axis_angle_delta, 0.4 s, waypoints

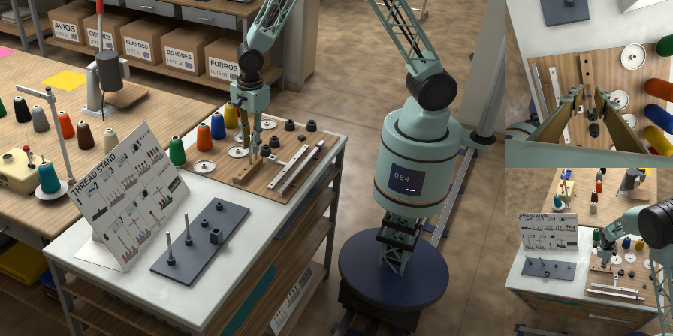R 398 -521 124, 0 0 -100, -26 -97 0, 32. Camera 1784 256 1155, -71 -40 -58, -48 88 0

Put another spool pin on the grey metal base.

position: 0.0 0.0 -0.3; rotation: -0.79 -0.62 -0.01 0.2
